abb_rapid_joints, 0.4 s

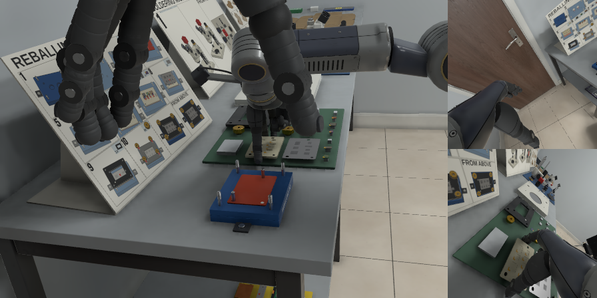R joints 2 17 -11 73 -34 -95 96, 465 -282 20, 0 0 -100, 2 -100 0, 96, tips 15 -13 123, 24 104 125, 6 106 126, -10 41 66, -21 39 59. L joints -36 76 81 135 -47 -107 -85, 362 289 302, 0 0 -100, -100 0 0, 96, tips 15 12 123, 21 -106 124, 4 -106 125, -13 -107 122, -28 -104 102. Torso joints 640. Base. Camera 272 521 390, 30 -86 -41, -95 -29 -9
T_ROB_R: MoveAbsJ [1.7,17.1,-11.2,73.3,-33.7,-94.7,96.1], vmax, fine, tool0;
T_ROB_R: g_MoveTo 96.0;
T_ROB_R: Set_thumb [15.4,-12.6,122.9];
T_ROB_R: Set_index [23.6,104.3,124.8];
T_ROB_R: Set_middle [6.1,106.1,125.7];
T_ROB_R: Set_ring [-9.8,40.6,65.7];
T_ROB_R: Set_little [-21.4,38.6,59.2];
T_ROB_L: MoveAbsJ [-36.4,75.6,80.6,135.2,-47.5,-107.4,-85.2], vmax, fine, tool0;
T_ROB_L: g_MoveTo 96.0;
T_ROB_L: Set_thumb [15.0,12.0,123.1];
T_ROB_L: Set_index [21.1,-105.7,124.2];
T_ROB_L: Set_middle [4.0,-106.2,125.3];
T_ROB_L: Set_ring [-12.5,-106.9,121.5];
T_ROB_L: Set_little [-28.1,-104.4,102.2];
Set_torso [640.1];
Set_base [0.0,0.0,0.0];

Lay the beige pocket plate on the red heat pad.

T_ROB_R: MoveAbsJ [1.7,17.0,-11.1,73.4,-33.7,-94.7,96.1], vmax, fine, tool0;
T_ROB_R: g_MoveTo 89.2;
T_ROB_R: Set_thumb [15.4,-5.6,124.9];
T_ROB_R: Set_index [23.6,99.3,125.8];
T_ROB_R: Set_middle [6.0,101.2,125.7];
T_ROB_R: Set_ring [-9.8,40.5,65.1];
T_ROB_R: Set_little [-20.5,38.7,58.9];
Set_base [0.0,0.1,0.0];
